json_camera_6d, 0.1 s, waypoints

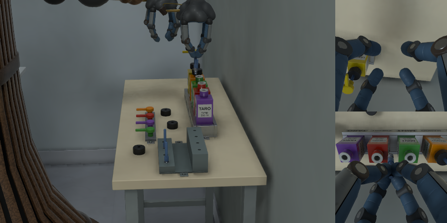R 97 -204 1770, 2 95 32, 68 -25 69, 2, tips 0 -11 179, 11 0 180, 0 11 179, -11 0 180. L -21 -301 2056, 2 94 34, -82 -18 55, 49, tips 0 35 179, 35 0 178, 0 -34 178, -34 0 179. Base. Camera 656, -1 -94 -34
{"right": {"position": [0.097, -0.204, 1.770], "rotation": [-0.733, -0.205, 0.648, 0.680, -0.248, 0.690], "gripper": 0.002, "thumb": [0.000, -0.011, 0.179], "index": [0.011, 0.000, 0.180], "middle": [0.000, 0.011, 0.179], "ring": [-0.011, 0.000, 0.180]}, "left": {"position": [-0.021, -0.301, 2.056], "rotation": [-0.574, 0.288, -0.766, -0.818, -0.180, 0.545], "gripper": 0.049, "thumb": [0.000, 0.035, 0.179], "index": [0.035, 0.000, 0.178], "middle": [0.000, -0.034, 0.178], "ring": [-0.034, 0.000, 0.179]}, "base": [0.000, 0.000, 0.000]}

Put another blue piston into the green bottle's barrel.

{"right": {"position": [0.105, -0.216, 1.803], "rotation": [-0.733, -0.215, 0.646, 0.680, -0.257, 0.686], "gripper": 0.000, "thumb": [0.000, -0.001, 0.173], "index": [-0.007, 0.002, 0.169], "middle": [0.000, -0.006, 0.170], "ring": [0.007, 0.000, 0.169]}, "left": {"position": [-0.021, -0.302, 2.055], "rotation": [-0.577, 0.288, -0.764, -0.817, -0.182, 0.548], "gripper": 0.050, "thumb": [0.000, 0.035, 0.179], "index": [0.035, 0.000, 0.179], "middle": [-0.001, -0.035, 0.178], "ring": [-0.035, 0.000, 0.179]}, "base": [0.000, 0.000, 0.000]}
